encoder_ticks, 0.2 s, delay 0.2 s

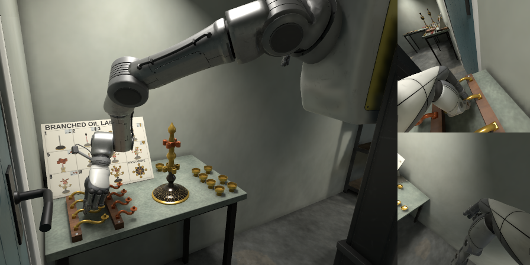R joints 76 71 -50 111 -103 80 -140, 585 -205 547, 0 -7 -100, 96 28 -2, 104, tips 9 -10 133, 25 112 135, 7 113 135, -11 113 131. L joints 39 62 -84 59 90 -80 -154, 395 690 47, -2 34 -94, 97 24 7, 0, tips 17 -39 134, 18 -58 135, 7 -47 76, -11 -44 69. Torso joints 871. Base. Camera -397 569 543, 91 -30 -28, -30 -95 5
2918,2859,1482,3305,873,2959,451,104,9,-10,133,25,112,135,7,113,135,-11,113,131,2488,2751,1091,2714,3067,1143,299,0,17,-39,134,18,-58,135,7,-47,76,-11,-44,69,871,0,0,2048

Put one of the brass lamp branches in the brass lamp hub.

2916,2860,1481,3306,872,2958,451,104,9,-10,133,25,112,135,7,113,135,-11,113,131,2502,2770,1072,2743,3079,1146,309,0,18,-54,128,20,-43,129,7,-48,71,-11,-44,64,872,0,0,2048
